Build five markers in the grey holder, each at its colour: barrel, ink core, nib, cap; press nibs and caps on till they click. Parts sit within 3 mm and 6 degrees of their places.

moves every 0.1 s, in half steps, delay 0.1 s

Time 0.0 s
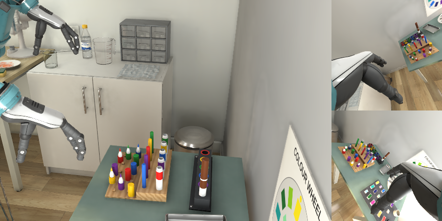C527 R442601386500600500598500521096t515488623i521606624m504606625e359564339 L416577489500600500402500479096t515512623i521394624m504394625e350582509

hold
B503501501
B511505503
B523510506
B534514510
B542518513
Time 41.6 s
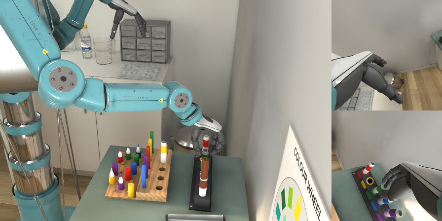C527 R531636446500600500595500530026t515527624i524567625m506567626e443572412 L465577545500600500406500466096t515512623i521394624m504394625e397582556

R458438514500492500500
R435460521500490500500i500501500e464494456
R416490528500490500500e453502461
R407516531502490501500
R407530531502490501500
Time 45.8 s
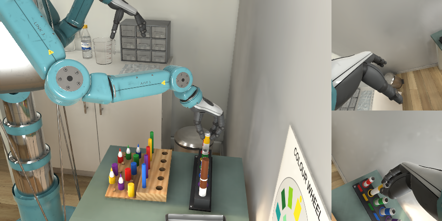C527 R532630457500600500598500521010t515535624i523559625m506559625e445574418 L465577545500600500406500466096t515512623i521394624m504394625e397582556

R500512500
R500512500
R500512500
R500510500
R498512499
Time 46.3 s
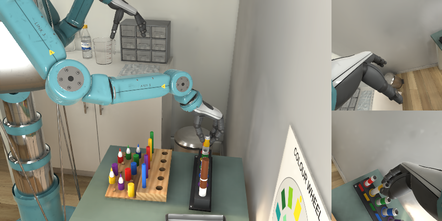C527 R533633457501600500598499521010t515535624i523559625m506559625e445574419 L465577545500600500406500466096t515512623i521394624m504394625e397582556

R498516499
R500500500500500500500
hold
hold
hold
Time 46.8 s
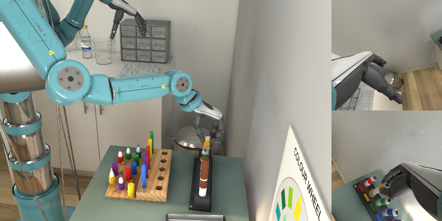C527 R533633457501600500598499521010t515535624i523559625m506559625e445574419 L465577545500600500406500466096t515512623i521394624m504394625e397582556

hold
hold
R500492500499500502500
R498484499
R500486500
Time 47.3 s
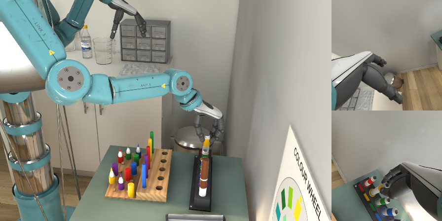C527 R533631457500600500598500521010t515535624i523559625m506559625e445574419 L465577545500600500406500466096t515512623i521394624m504394625e397582556

R500492500
hold
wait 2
R500502500
R501502503
R501504503
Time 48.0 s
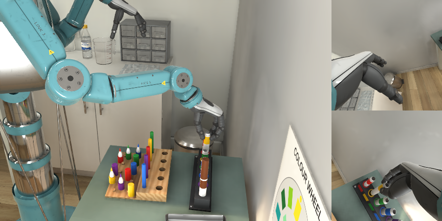C527 R533630457500600500598500521010t515535624i523559625m506559625e445574418 L465577545500600500406500466096t515512623i521394624m504394625e397582556

R499508502
R500510500
R500512500
R500512500
R500512500
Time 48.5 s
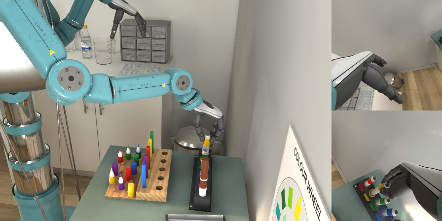C527 R533632457500600500598500521010t515535624i523559625m506559625e445574419 L465577545500600500406500466096t515512623i521394624m504394625e397582556

R498512499
R500500500
hold
hold
hold
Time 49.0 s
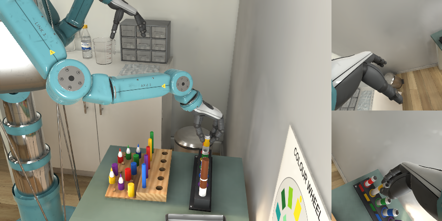C527 R533633457500600500598500521010t515535624i523559625m506559625e445574419 L465577545500600500406500466096t515512623i521394624m504394625e397582556

hold
hold
R500492500t500516494i499490496m500492497
R497484501
R500484500
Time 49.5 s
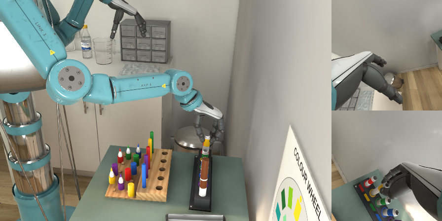C527 R533631457500600500598500521010t515534624i524559625m506559625e445574419 L465577545500600500406500466096t515512623i521394624m504394625e397582556

R500492500
hold
hold
hold
R502500497
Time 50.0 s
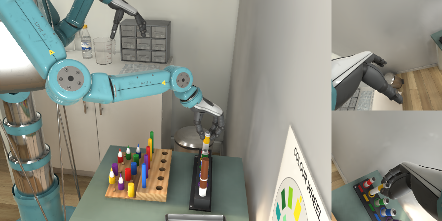C527 R533630457500600500598500521010t513534624i524558624m506560625e445574418 L465577545500600500406500466096t515512623i521394624m504394625e397582556

R503502495
R503506495t503517494i498492497
R501510498
R500512500
R499512502
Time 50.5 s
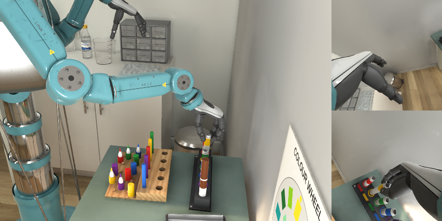C527 R533631456500600500598500521010t514534624i524558624m506560625e445574419 L465577545500600500406500466096t515512623i521394624m504394625e397582556

R497512501
R497512501
R500512500t504517495
R500512500
R498510499
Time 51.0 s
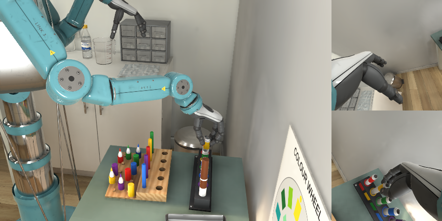C527 R533635456500600500598500521010t514534624i524558624m506559625e445574420 L465577545500600500406500466096t515512623i521394624m504394625e397582556

R497512501
R500512500
R500512500
R500510500
R498512499
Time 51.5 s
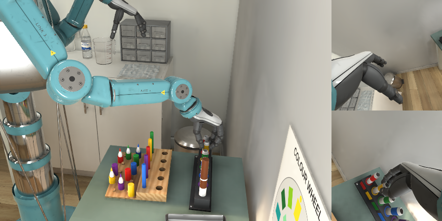C527 R532638456500600500598500521010t515534624i524559624m506559625e445575421 L465577545500600500406500466096t515512623i521394624m504394625e397582556

R500510500
R499506502
hold
hold
Rt502516494
Rt501508498i499496499m500496499
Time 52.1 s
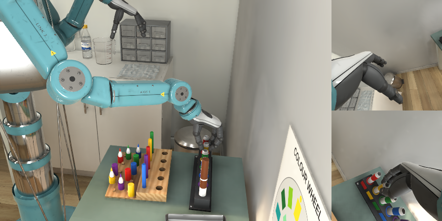C527 R532639456500600500598500521012t515533624i524560625m506560625e445575421 L465577545500600500406500466096t515512623i521394624m504394625e397582556

R500502500t500499500i500501500m500501500
hold
R498502499t500499500i500502500m500502500
Rt500498500i500502500m500502500
Rt500497500i500503500m500504500
Rt500496500i500504500m500504500
Ri500502500
R500496500i500502501m500502500
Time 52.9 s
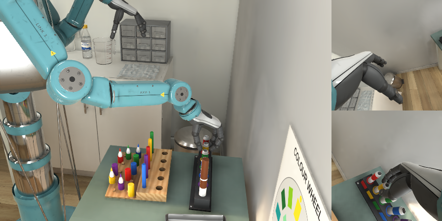C527 R532639456500600500598500521021t515528624i524564625m506565625e444575421 L465577545500600500406500466096t515512623i521394624m504394625e397582556

R500478500t500496500i500504501m500504500
R496458500
R478442501500502500500i500503500
R457438501
R431454501502502501500
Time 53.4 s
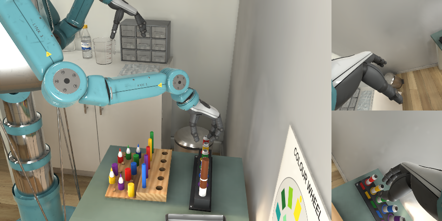C527 R529630457500600500598500521028t515525624i524568626m506569625e443575417 L465577545500600500406500466096t515512623i521394624m504394625e397582556

R412476501
R405498501500502500500
R401510504
R401516504499502502500
R406520502
